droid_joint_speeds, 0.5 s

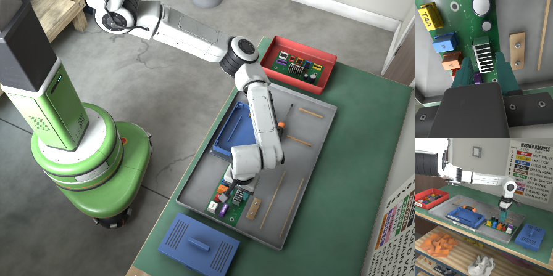R joints -14 65 90 84 -65 -88 -147, 749 -272 56, 0 1 -100, 98 -22 0, 36. Torso joints 520. Base. Camera 770 -750 1187, -13 49 -86, 97 24 -1

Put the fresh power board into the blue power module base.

[0.00, -0.05, 0.02, -0.05, 0.04, 0.04, 0.03, 0.62, 0.000, 0.000, 0.000, 0.000]
